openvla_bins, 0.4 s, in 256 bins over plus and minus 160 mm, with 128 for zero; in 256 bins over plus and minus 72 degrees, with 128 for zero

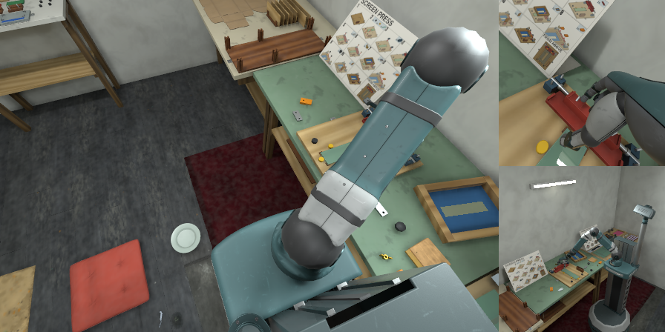R 494 -164 894, -7 32 94, 81 -53 25, 46, tips 15 5 124, 15 88 126, 7 44 74. Base. Camera 766, 0 -50 -87

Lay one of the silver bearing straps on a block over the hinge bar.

60 104 144 119 122 90 122 128 128 128 128 128 128 128 128 128 128 128 128
